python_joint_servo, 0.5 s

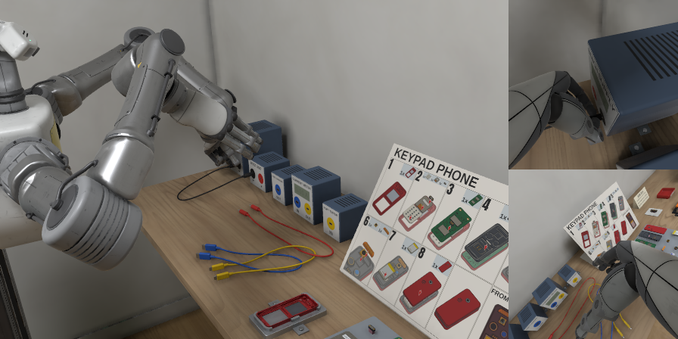R joints 36 92 10 130 -94 90 -54, 466 -300 331, 48 58 -66, 56 -78 -28, 104, tips 9 -10 133, 25 112 135, 7 113 135, -11 113 131. L joints 99 53 -107 102 -106 80 3, 627 225 40, 49 -16 -86, 15 -95 26, 0, tips 18 -40 122, 19 -61 123, 7 -49 67, -11 -47 60. Torso joints 622. Base. Camera 161 -1293 670, 31 87 -38, 93 -36 -8
right.servo_j([0.625, 1.612, 0.168, 2.270, -1.634, 1.578, -0.943])
right.gripper.move(0.104)
right.move_thumb(0.009, -0.010, 0.133)
right.move_index(0.025, 0.112, 0.135)
right.move_middle(0.007, 0.113, 0.135)
right.move_ring(-0.011, 0.113, 0.131)
left.servo_j([1.734, 0.923, -1.871, 1.778, -1.843, 1.390, 0.045])
left.gripper.move(0.000)
left.move_thumb(0.018, -0.040, 0.122)
left.move_index(0.019, -0.061, 0.123)
left.move_middle(0.007, -0.049, 0.067)
left.move_ring(-0.011, -0.047, 0.060)
torso.move(0.622)
base.move(0.000, 0.000, 0.000)

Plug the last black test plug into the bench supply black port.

right.servo_j([0.632, 1.613, 0.158, 2.269, -1.635, 1.577, -0.942])
right.move_index(0.024, 0.112, 0.135)
right.move_middle(0.007, 0.108, 0.135)
right.move_ring(-0.011, 0.112, 0.131)
left.servo_j([1.730, 0.922, -1.869, 1.756, -1.844, 1.384, 0.027])
left.move_thumb(0.023, -0.074, 0.101)
left.move_index(0.026, -0.031, 0.101)
left.move_middle(0.007, -0.049, 0.068)
